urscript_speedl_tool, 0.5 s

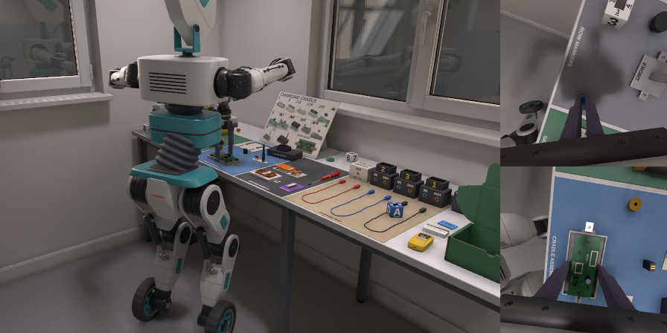R -114 574 1868, 0 100 0, 77 0 64, 64. L -478 581 2273, 0 100 0, 37 0 93, 9. Base. Camera 614, 1 32 95, 100 -2 0

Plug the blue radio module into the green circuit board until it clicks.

speedl(in_tool([-0.016, 0.130, -0.126, 0.00, 0.00, 0.00]), a=5) # right
rq_move(127) # right
speedl(in_tool([-0.117, -0.052, -0.141, 0.01, 0.00, 1.45]), a=5) # left
rq_move(254) # left
set_base([0.000, 0.000, 0.000])
